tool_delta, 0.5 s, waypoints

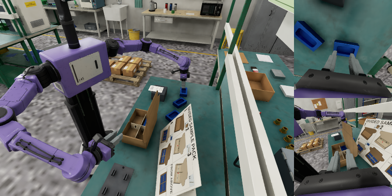R -135 565 425, 49 26 83, 86 0 -51, 22. L 301 728 1057, 11 99 -3, 23 0 97, 39. Base. Camera 820, 0 63 77, 100 0 0

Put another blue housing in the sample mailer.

R500500500500500500500 L490510503500499500500 B500500500
